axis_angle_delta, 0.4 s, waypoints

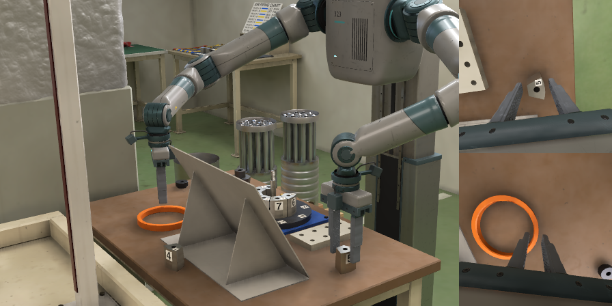R 703 -202 47, 0 0 -100, -38 -92 0, 28. L 525 416 45, 0 0 -100, 0 100 0, 60. Base. Camera 1532 1497 725, -51 -81 -28, -84 54 -3

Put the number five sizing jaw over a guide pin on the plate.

right position: 0.0 0.0 0.0
left position: 0.0 0.0 -0.2; rotation: -0.98 0.15 0.13 0.1; gripper: 0.3
base: 0.0 0.0 0.0
